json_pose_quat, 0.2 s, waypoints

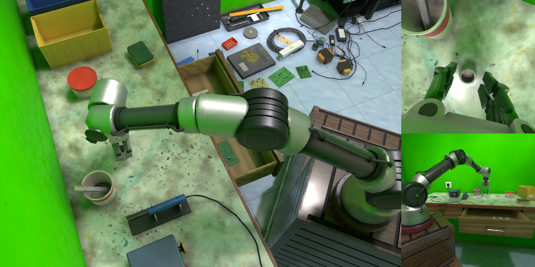R 394 -819 194, 5 -5 -100, -70 -71 0, 58. Camera 773 -411 1192, -45 -17 -88, -37 93 1
{"arm": {"position": [0.394, -0.819, 0.194], "rotation": [0.013, 0.924, -0.381, 0.032], "gripper": 0.058}}

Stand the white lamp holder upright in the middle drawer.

{"arm": {"position": [0.394, -0.819, 0.177], "rotation": [0.015, 0.924, -0.381, 0.033]}}
